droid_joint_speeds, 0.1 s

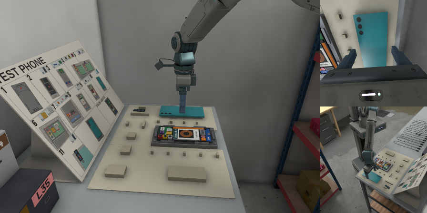R joints 16 63 -24 70 27 53 -64, 619 -311 41, -1 1 -100, 33 -95 -1, 90. Torso joints 559. Camera 391 393 390, 37 -82 -44, -91 -41 -1

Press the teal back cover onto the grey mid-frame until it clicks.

[0.00, 0.00, 0.00, 0.00, 0.00, 0.00, 0.00, 0.18, 0.000]
